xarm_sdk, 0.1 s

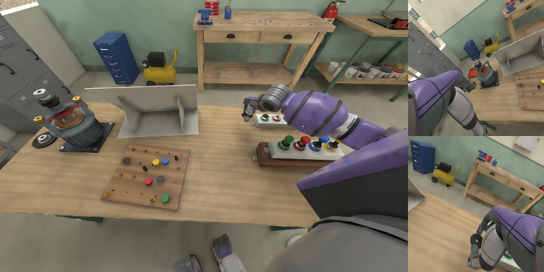R 496 -400 100, 9 14 -99, 86 -51 0, 14, tips 17 26 107, 17 66 108, 6 44 65, -11 42 58. L 339 382 429, 0 0 -100, -100 0 0, 96, tips 15 12 123, 21 -106 124, 4 -106 125, -12 -107 122. Base. Head -24 53. Camera 146 -30 567, 55 -25 -80, -41 -91 0
right.set_servo_cartesian([495.8, -400.2, 100.4, 179.8, -9.5, 59.5])
right.set_gripper_position(125)
right.move_thumb(17.2, 26.2, 106.7)
right.move_index(17.3, 66.3, 108.0)
right.move_middle(6.4, 44.5, 64.7)
right.move_ring(-10.6, 42.0, 57.6)
left.set_servo_cartesian([338.9, 382.4, 429.4, -179.9, -0.2, -90.0])
left.set_gripper_position(850)
left.move_thumb(15.1, 12.0, 123.1)
left.move_index(21.1, -105.7, 124.2)
left.move_middle(4.0, -106.2, 125.3)
left.move_ring(-12.5, -106.9, 121.5)
base.move(0.0, 0.0, 0.0)
head.move(-24.1, 53.1)

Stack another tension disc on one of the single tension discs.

right.set_servo_cartesian([486.3, -454.5, 103.3, 179.7, -9.5, 54.4])
right.set_gripper_position(0)
right.move_thumb(17.1, 28.1, 105.8)
right.move_index(18.0, 61.8, 106.3)
right.move_ring(-10.6, 42.1, 57.6)
left.set_servo_cartesian([338.9, 382.5, 429.4, -179.9, -0.1, -90.0])
base.move(-0.1, 0.2, 0.0)
head.move(-24.2, 53.1)
